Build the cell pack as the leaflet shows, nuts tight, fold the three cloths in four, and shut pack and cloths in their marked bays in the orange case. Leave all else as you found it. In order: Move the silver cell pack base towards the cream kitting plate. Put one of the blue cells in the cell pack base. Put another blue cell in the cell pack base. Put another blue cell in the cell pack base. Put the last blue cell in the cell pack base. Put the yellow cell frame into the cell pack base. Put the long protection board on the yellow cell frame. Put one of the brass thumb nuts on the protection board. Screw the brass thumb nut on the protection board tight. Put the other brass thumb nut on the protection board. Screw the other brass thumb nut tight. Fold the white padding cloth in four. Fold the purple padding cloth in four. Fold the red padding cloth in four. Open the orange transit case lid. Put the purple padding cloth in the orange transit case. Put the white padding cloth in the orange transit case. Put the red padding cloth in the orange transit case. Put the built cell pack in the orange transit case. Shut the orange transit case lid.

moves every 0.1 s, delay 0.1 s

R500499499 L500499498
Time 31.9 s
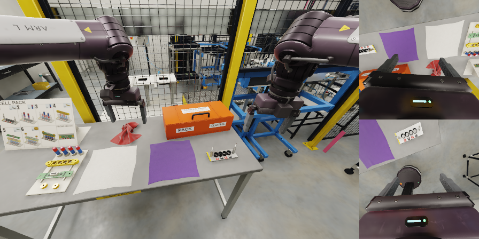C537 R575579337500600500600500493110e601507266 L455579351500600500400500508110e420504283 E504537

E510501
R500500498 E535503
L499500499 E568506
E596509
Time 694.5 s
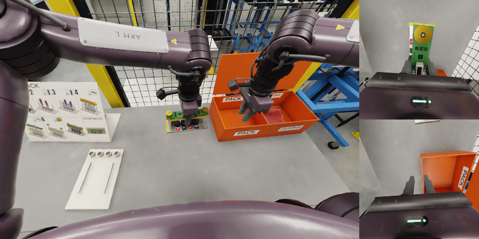C553 R564603330500600500488500599025e615521278 L510609332500600500488500599031e446518297 E494553

B501498500
B502495500
B502493500
B502494500
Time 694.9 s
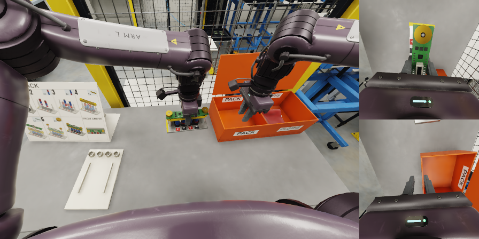C553 R564603330500600500488500599025e615521279 L510609332500600500488500599031e446518298 E494553

B501496500
hold
hold
B500500500
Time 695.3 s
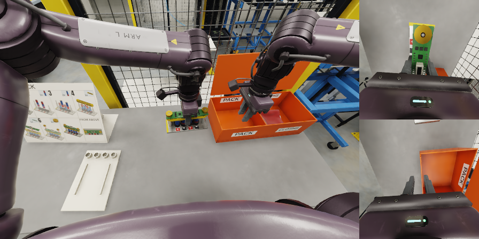C553 R563603330500600500488500599025e614521278 L510609331500600500488500599031e445518297 E494553

B501499500
hold
B501498500
B501497500
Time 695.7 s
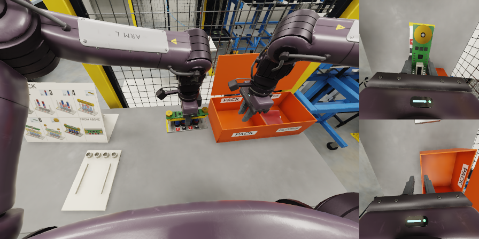C553 R564603330500600500488500599025e615521278 L510609332500600500488500599031e446518297 E494553

hold
B500498500
B501497500
B501496500
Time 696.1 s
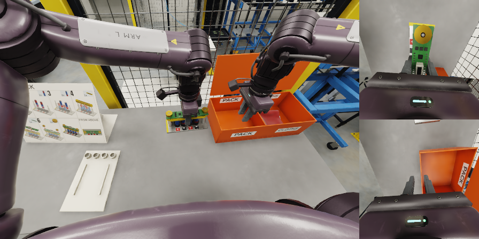C553 R564603330500600500488500599025e615521278 L510609332500600500488500599031e445518297 E494553

B501496500
B501496500
B501496500
B501496500
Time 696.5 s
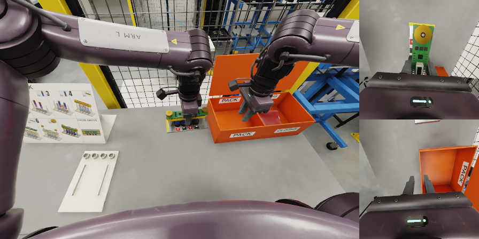C553 R564603330500600500488500599025e615521278 L510609332500600500488500599031e446518297 E494553

B502496500
B502496500
B502495500
B501495500
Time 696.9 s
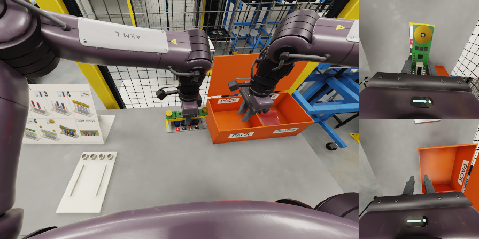C553 R564603330500600500488500599025e615521278 L510609332500600500488500599031e446518297 E494553

B501495500
B502495500
B502495500
B502495500
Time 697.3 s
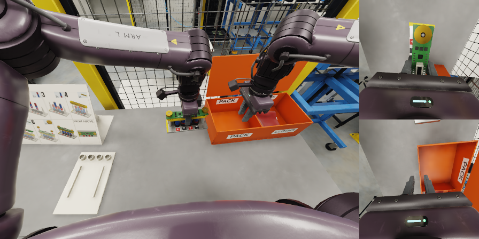C553 R564603330500600500488500599025e615521279 L510609332500600500488500599031e446518298 E494553

B501495500
B501495500
B502495500
B502495500
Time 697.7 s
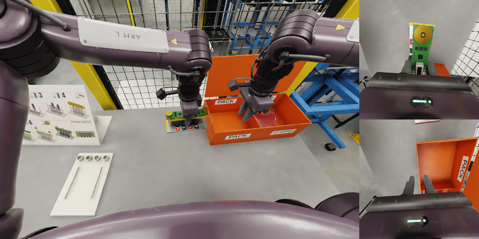C553 R564603330500600500488500599025e615521278 L510609332500600500488500599031e446518297 E494553

B502495500
B501495500
B501495500
B502496500
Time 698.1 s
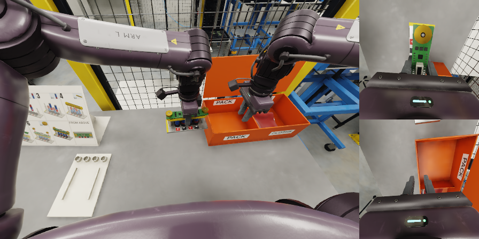C553 R564603330500600500488500599025e615521278 L510609332500600500488500599031e446518297 E494553

B502496500
B501496500
B501496500
B501496500
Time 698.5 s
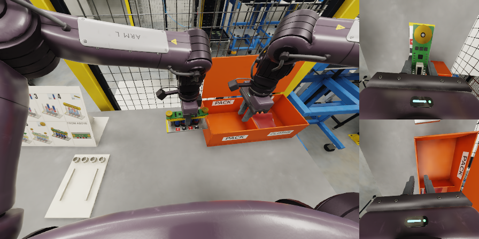C553 R564603330500600500488500599025e615521278 L510609332500600500488500599031e446518297 E494553

B501496500
B501497500
B501497500
B501497500
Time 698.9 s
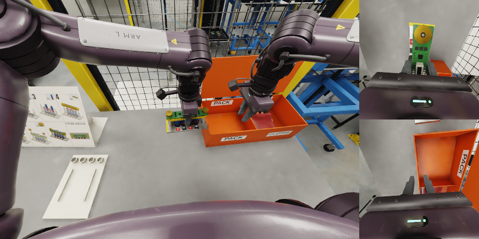C553 R564603330500600500488500599025e615521278 L510609332500600500488500599031e445518297 E494553

hold
B501498500
hold
B501499500
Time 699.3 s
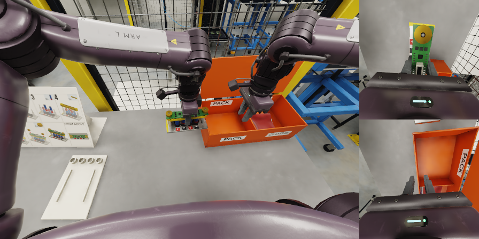C553 R564603330500600500488500599025e615521278 L510609332500600500488500599031e446518297 E494553

B500499500
hold
hold
B501499500
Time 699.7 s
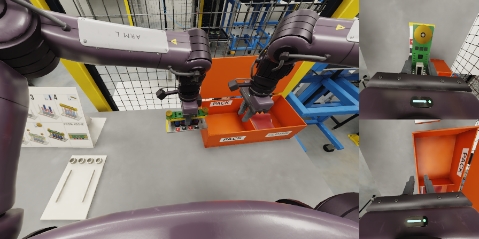C553 R564603330500600500488500599025e615521278 L510609332500600500488500599031e446518297 E494553

B501497500
B502494500
B502493500
B502494500
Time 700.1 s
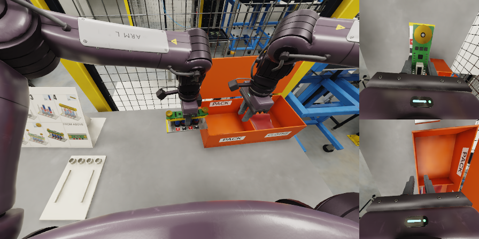C553 R564603330500600500488500599025e615521278 L510609332500600500488500599031e446518297 E494553

hold
B500499500
hold
B500499500
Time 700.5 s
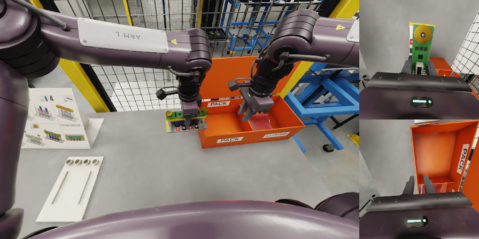C553 R563603330500600500488500599025e614521278 L510609331500600500488500599031e445518297 E494553

hold
B501499500
B501498500
B501497500
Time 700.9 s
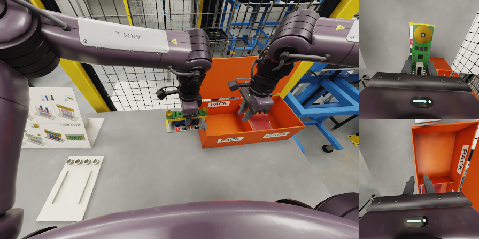C553 R564603330500600500488500599025e615521278 L510609332500600500488500599031e446518297 E494553

hold
B501498500
B501497500
B501496500
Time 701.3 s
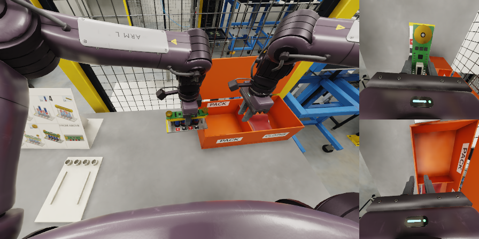C553 R564603330500600500488500599025e615521278 L510609332500600500488500599031e445518297 E494553

B501496500
B501496500
B501496500
B502496500
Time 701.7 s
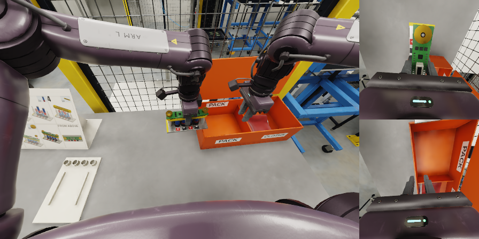C553 R564603330500600500488500599025e615521278 L510609332500600500488500599031e446518297 E494553

B502496500
B501496500
B501495500
B502495500
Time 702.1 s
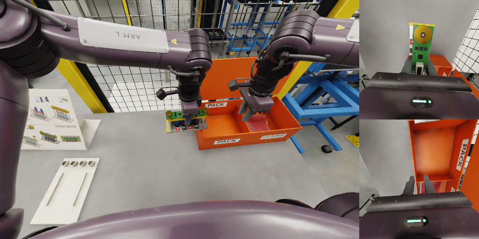C553 R564603330500600500488500599025e615521278 L510609332500600500488500599031e446518297 E494553

B502495500
B502495500
B502495500
B501495500
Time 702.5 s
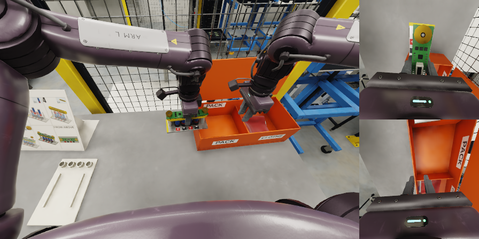C553 R564603330500600500488500599025e615521278 L510609332500600500488500599031e446518297 E494553

B501495500
B502495500
B502495500
B501495500
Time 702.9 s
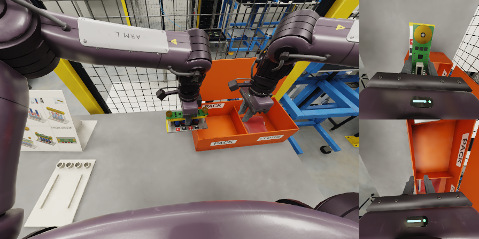C553 R564603330500600500488500599025e615521278 L510609332500600500488500599031e446518297 E494553

B501495500
B502495500
B502495500
B502496500
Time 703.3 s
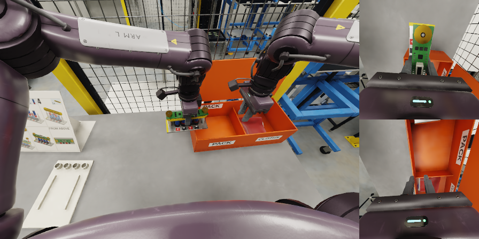C553 R564603330500600500488500599025e615521279 L510609332500600500488500599031e446518298 E494553

B501496500
B501496500
B501496500
B501496500
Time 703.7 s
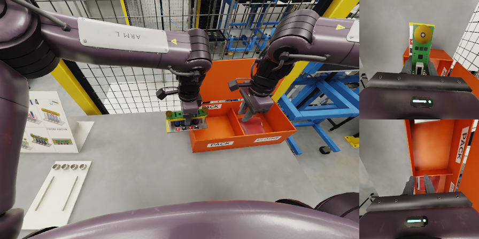C553 R564603330500600500488500599025e615521278 L510609332500600500488500599031e446518297 E494553

B501496500
B501497500
B501497500
B501497500
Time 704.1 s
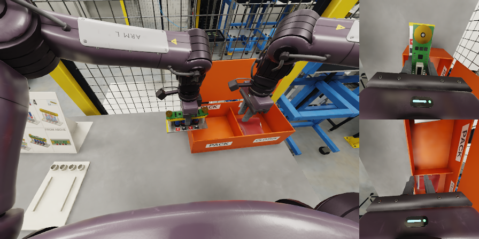C553 R564603330500600500488500599025e615521278 L510609332500600500488500599031e446518297 E494553

hold
B501498500
hold
B501499500
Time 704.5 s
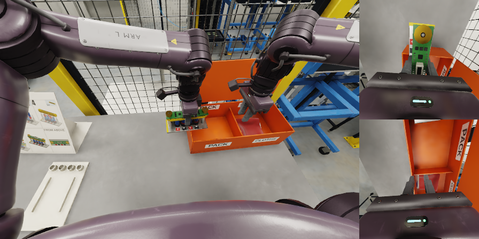C553 R564603330500600500488500599025e615521278 L510609332500600500488500599031e446518297 E494553

B500499500
hold
hold
B501499500
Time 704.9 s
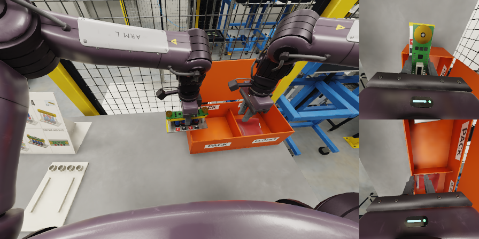C553 R564603330500600500488500599025e615521278 L510609332500600500488500599031e446518297 E494553

B501496500
B502494500
B502493500
B502494500
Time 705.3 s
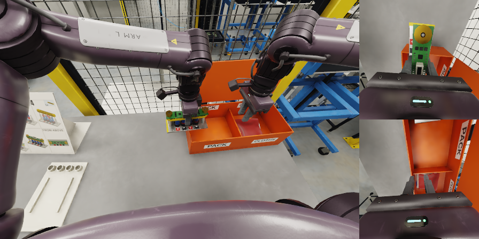C553 R564603330500600500488500599025e616521279 L510609332500600500488500599031e447518298 E494553

hold
hold
hold
B500499500
